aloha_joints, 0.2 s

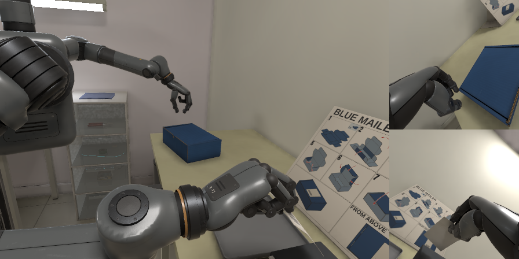R joints -51 20 32 129 -27 8 69, 356 -525 188, 80 -23 -56, 53 -15 83, 0, tips 17 41 122, 24 54 124, 6 51 124, -13 42 57. L joints 67 83 -73 117 74 -43 28, 599 215 139, 1 0 -100, -87 49 -1, 17, tips 17 -30 123, 25 -63 124, 6 -63 125, -13 -40 67. Torso joints 623. Base. Camera 74 -711 407, 52 79 -32, 84 -53 4
[1.174, 1.454, -1.276, 2.045, 1.294, -0.749, 0.497, 0.18, 0.017, -0.030, 0.123, 0.025, -0.063, 0.124, 0.006, -0.063, 0.125, -0.013, -0.040, 0.067, -0.896, 0.349, 0.556, 2.254, -0.471, 0.133, 1.210, 0.00, 0.017, 0.041, 0.122, 0.024, 0.054, 0.124, 0.006, 0.051, 0.124, -0.013, 0.042, 0.057, 0.623, 0.000, 0.000, 0.000]

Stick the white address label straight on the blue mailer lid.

[1.174, 1.455, -1.276, 2.044, 1.295, -0.748, 0.495, 0.18, 0.017, -0.030, 0.123, 0.025, -0.064, 0.124, 0.006, -0.064, 0.124, -0.013, -0.040, 0.067, -0.908, 0.623, 0.486, 2.292, -0.431, -0.119, 1.308, 0.00, 0.019, 0.051, 0.119, 0.024, 0.047, 0.122, 0.006, 0.045, 0.120, -0.013, 0.041, 0.057, 0.623, 0.000, 0.000, 0.000]
